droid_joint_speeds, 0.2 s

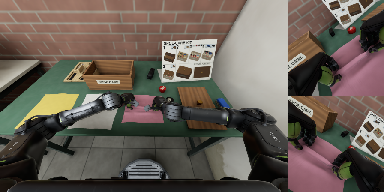R joints 60 40 -84 125 -161 78 -90, 441 -65 16, 13 18 -97, 99 2 13, 0, tips 16 43 122, 22 57 125, 4 57 125, -13 54 122, -28 55 109. L joints 50 40 -67 119 29 -72 63, 461 76 17, 4 -15 -99, -97 21 -7, 19, tips 15 -30 125, 21 -64 125, 4 -64 125, -13 -64 122, -28 -67 110. Torso joints 360. Base. Head 0 49. Camera 100 0 526, 66 0 -75, 0 -100 0

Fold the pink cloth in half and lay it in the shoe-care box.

[0.00, 0.00, 0.00, 0.00, 0.00, 0.00, 0.00, 1.00, 0.000, 0.000, 0.000, 0.000, 0.000, 0.000, 0.000, 0.000, 0.000, 0.000, 0.000, 0.000, 0.000, 0.000, 0.000, -0.01, -0.01, 0.00, 0.01, -0.06, -0.01, 0.03, 0.88, 0.002, -0.029, -0.009, 0.000, 0.012, -0.002, 0.000, 0.005, 0.000, 0.000, 0.015, 0.000, 0.000, 0.015, 0.000, 0.000, 0.000, 0.000, 0.00, 0.00, 0.00]
